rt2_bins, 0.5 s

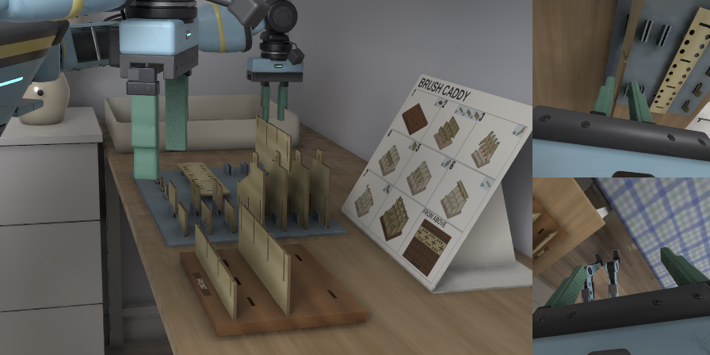R 462 -276 1042, 0 1 -100, 1 -100 -1, 110. L 464 714 912, -2 -1 -100, -92 -38 2, 22. Base. Camera 637 -994 1200, -10 96 -24, 99 11 2

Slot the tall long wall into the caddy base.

0 128 128 128 128 128 128 0 127 128 115 127 125 128 204 128 128 128
